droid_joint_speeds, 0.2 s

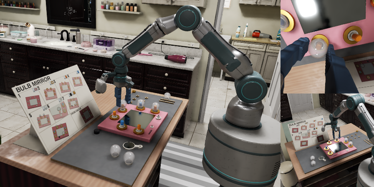R joints -29 43 88 0 48 35, 571 301 82, 1 0 -100, 11 99 0, 44. Torso joints 199. Base. Camera -321 1061 609, 65 -67 -37, -70 -71 6

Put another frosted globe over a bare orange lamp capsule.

[0.00, 0.03, 0.01, 0.00, -0.04, 0.00, 0.62, 0.000, 0.000, 0.000, 0.00]
